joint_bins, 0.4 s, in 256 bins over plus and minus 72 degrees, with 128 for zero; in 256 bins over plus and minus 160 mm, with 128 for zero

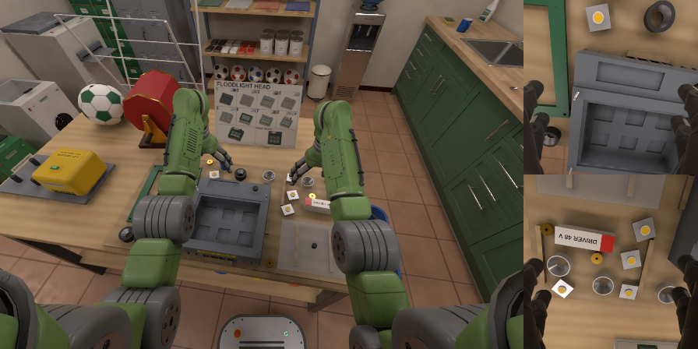R joints -2 0 86 24 125 142 37, 552 -175 202, 0 0 -100, 0 100 0, 126, tips 18 -74 147, 18 74 147, -18 74 147, -18 -74 147. L joints -1 18 66 25 126 140 -143, 607 191 201, 0 0 -100, 0 -100 0, 126, tips 18 74 147, 18 -74 147, -18 -74 147, -18 74 147. Torso joints 803. Base. Head 0 52. Camera 111 3 784, 62 0 -79, 0 -100 0

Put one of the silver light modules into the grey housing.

128 128 128 128 128 128 128 255 128 128 128 128 128 128 128 128 128 128 128 128 128 128 128 128 128 128 128 255 128 128 128 128 128 128 128 128 128 128 128 128 128 159 178 119 128 128
